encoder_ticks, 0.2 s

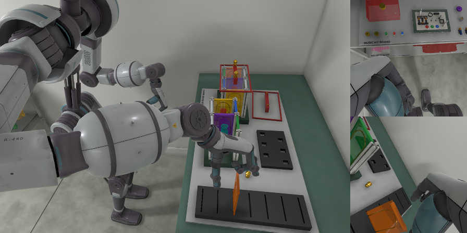R joints 120 75 -118 117 50 -47 30, 665 -400 1034, 16 -29 -95, 91 42 3, 68, tips 22 -2 153, 21 118 154, 8 55 93. L joints -13 14 -2 136 30 -103 43, 235 135 776, -56 -51 -66, -69 -16 71, 0, tips 30 -55 100, 26 -60 154, 8 -54 93. Torso joints 527. Base. Camera 600 -828 1635, -17 74 -65, 98 16 -7
3412,2897,708,3385,2616,1511,2392,68,22,-2,153,21,118,154,8,55,93,1895,2206,2030,3595,2391,878,2539,0,30,-55,100,26,-60,154,8,-54,93,527,0,0,2048

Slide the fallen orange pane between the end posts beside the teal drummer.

3406,2898,720,3375,2637,1498,2446,69,22,-2,153,22,119,154,8,55,93,1895,2206,2031,3595,2392,878,2539,0,30,-55,99,26,-59,154,8,-54,93,527,0,0,2048
